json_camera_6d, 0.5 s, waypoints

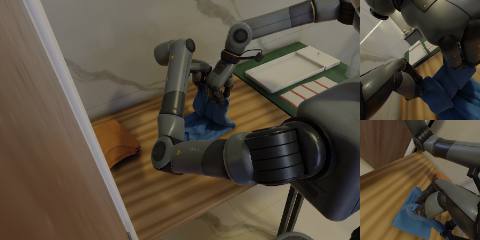R 146 -69 979, 19 69 70, -81 51 -28, 1, tips 15 34 124, 24 50 125, 6 53 125, -13 50 122. L 91 -125 1076, 19 69 70, -82 50 -27, 0, tips 16 -36 124, 24 -52 125, 6 -52 126, -13 -48 121. Base. Camera 766, -10 -74 -66
{"right": {"position": [0.146, -0.069, 0.979], "rotation": [0.551, 0.518, -0.655, -0.814, 0.509, -0.282], "gripper": 0.001, "thumb": [0.015, 0.034, 0.124], "index": [0.024, 0.050, 0.125], "middle": [0.006, 0.053, 0.125], "ring": [-0.013, 0.050, 0.122]}, "left": {"position": [0.091, -0.125, 1.076], "rotation": [0.537, 0.523, -0.662, -0.823, 0.497, -0.275], "gripper": 0.000, "thumb": [0.016, -0.036, 0.124], "index": [0.024, -0.052, 0.125], "middle": [0.006, -0.052, 0.126], "ring": [-0.013, -0.048, 0.121]}, "base": [0.000, 0.000, 0.000]}

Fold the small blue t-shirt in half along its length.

{"right": {"position": [0.106, -0.029, 0.974], "rotation": [0.544, 0.522, -0.656, -0.804, 0.547, -0.232], "gripper": 0.000, "thumb": [0.021, 0.071, 0.107], "index": [0.022, 0.030, 0.115], "middle": [0.006, 0.043, 0.119], "ring": [-0.013, 0.048, 0.121]}, "left": {"position": [0.049, -0.089, 1.069], "rotation": [0.532, 0.523, -0.667, -0.812, 0.539, -0.225], "gripper": 0.000, "thumb": [0.021, -0.069, 0.108], "index": [0.022, -0.031, 0.115], "middle": [0.006, -0.041, 0.119], "ring": [-0.013, -0.047, 0.121]}, "base": [0.000, 0.000, 0.001]}
